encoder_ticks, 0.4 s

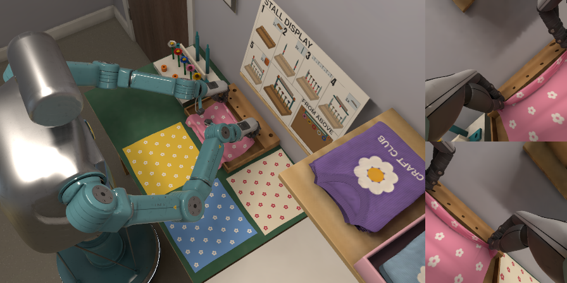R joints 51 11 -54 68 -2 -52 56, 664 -91 73, 30 0 -96, 96 1 30, 0, tips 13 43 125, 22 48 125, 6 50 125. L joints 53 13 -58 69 0 -53 59, 662 98 73, 30 0 -96, -96 -1 -30, 0, tips 14 -40 125, 22 -50 126, 5 -50 125. Torso joints 314. Base. Camera 101 -702 1399, 28 43 -86, 85 -52 2
2631,2178,1429,2818,2029,1452,2685,0,13,43,125,22,48,125,6,50,125,2646,2200,1392,2829,2043,1444,2720,0,14,-40,125,22,-50,126,5,-50,125,314,0,0,2048

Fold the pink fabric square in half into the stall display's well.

2654,2149,1432,2730,2029,1504,2680,0,20,80,105,18,25,113,5,38,118,2667,2168,1394,2740,2042,1496,2716,0,20,-77,105,18,-24,112,5,-37,118,314,0,0,2048
